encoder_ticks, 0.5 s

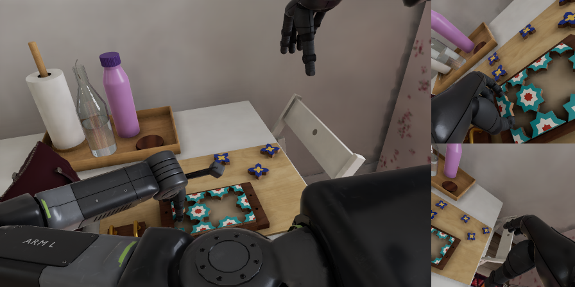R joints 130 14 -77 97 -93 102 -98, 437 22 409, 0 0 -100, 100 0 0, 96, tips 15 -12 123, 21 106 124, 4 106 125, -13 107 122, -28 104 102. L joints 90 72 -101 127 41 -63 73, 450 286 58, 0 0 -100, -100 -6 0, 25, tips 15 -19 125, 15 -73 125, 7 -44 63, -10 -42 56, -22 -41 51. Torso joints 205. Base. Camera -105 247 621, 82 -9 -57, -15 -99 -6
3524,2210,1169,3150,986,3209,930,96,15,-12,123,21,106,124,4,106,125,-13,107,122,-28,104,102,3076,2867,903,3497,2515,1334,2884,25,15,-19,125,15,-73,125,7,-44,63,-10,-42,56,-22,-41,51,205,0,0,2048

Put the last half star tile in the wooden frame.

3524,2210,1169,3150,986,3210,930,96,15,-12,123,21,106,124,4,106,125,-13,107,122,-28,104,102,3054,2852,897,3479,2503,1338,2898,10,15,-28,123,16,-65,124,7,-45,63,-11,-42,56,-21,-41,51,205,0,0,2048
